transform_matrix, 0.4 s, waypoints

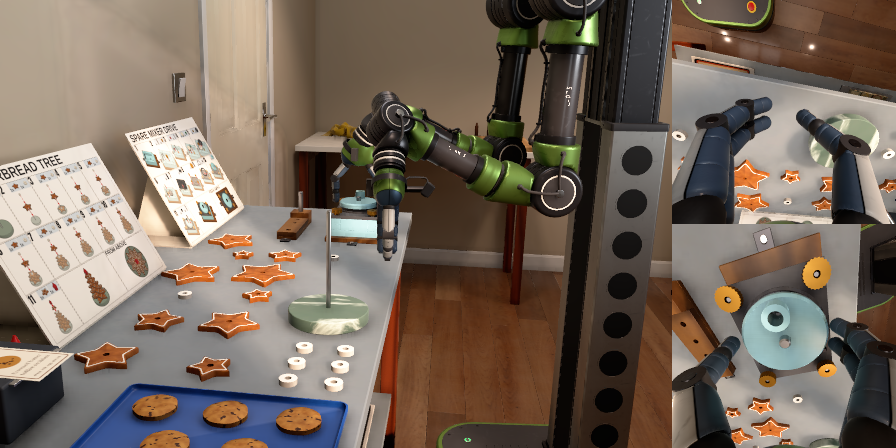R 467 -121 942, 0 0 -100, -96 28 0, 99, tips 0 -59 145, 12 58 147, -12 58 147. L 404 325 942, 0 0 -100, 1 100 0, 27, tips 0 22 146, 12 -21 146, -12 -21 146. Base. Camera 445 1555 1302, 4 -97 -25, -100 -5 1
right matrix: -0.276 -0.961 0.001 0.467 -0.961 0.276 -0.005 -0.121 0.004 -0.002 -1.000 0.942; gripper: 0.099; thumb: 0.000 -0.059 0.145; index: 0.012 0.058 0.147; middle: -0.012 0.058 0.147
left matrix: -1.000 0.012 -0.002 0.404 0.012 1.000 0.002 0.325 0.002 0.002 -1.000 0.942; gripper: 0.027; thumb: 0.000 0.022 0.146; index: 0.012 -0.021 0.146; middle: -0.012 -0.021 0.146
base: 0.000 0.000 0.000

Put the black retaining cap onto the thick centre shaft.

right matrix: -0.276 -0.961 0.001 0.466 -0.961 0.276 -0.005 -0.120 0.005 -0.002 -1.000 0.973; gripper: 0.100
left thumb: 0.000 0.023 0.146; index: 0.012 -0.022 0.147
